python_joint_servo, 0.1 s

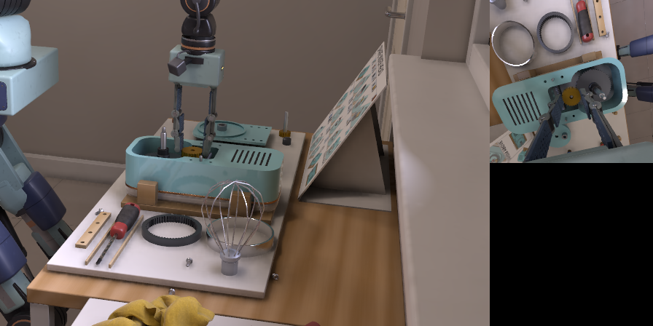R joints 24 30 15 115 -13 37 -89, 453 -89 855, -1 0 -100, -100 4 1, 40. Torso joints 327. Base. Camera 687 -1519 1366, -8 93 -35, 99 11 6
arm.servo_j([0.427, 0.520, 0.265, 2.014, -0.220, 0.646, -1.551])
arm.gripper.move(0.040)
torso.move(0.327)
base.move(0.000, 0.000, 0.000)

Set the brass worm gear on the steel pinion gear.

arm.servo_j([0.426, 0.528, 0.262, 2.016, -0.223, 0.635, -1.550])
arm.gripper.move(0.035)
